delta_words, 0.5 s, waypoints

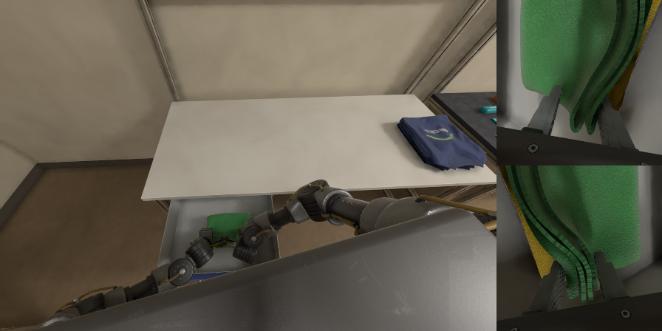R -14 859 220, -2 88 47, -5 -47 88, 37. L -172 860 212, -2 88 47, 4 47 -88, 42. Base. Head -14 54. Camera 1602, 0 81 58, 100 0 0

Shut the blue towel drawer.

R right 1 up 15 near 11 tipaway 0 open 64 L right 1 up 15 near 11 tipaway 0 open 58 B500500500 E500500
